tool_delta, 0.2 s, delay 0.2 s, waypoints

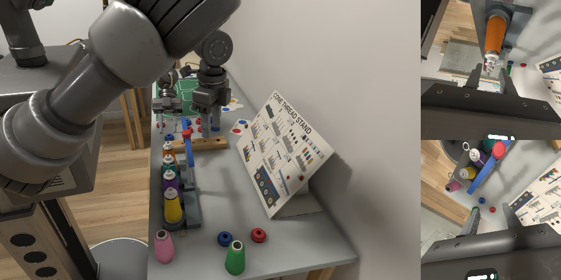R 4 345 553, 0 100 0, 44 0 90, 51. L -155 497 777, 5 66 -75, 100 0 7, 38. Base. Camera 675, 0 57 82, 100 -1 0

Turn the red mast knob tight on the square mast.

L501499514501500500500 B500500500
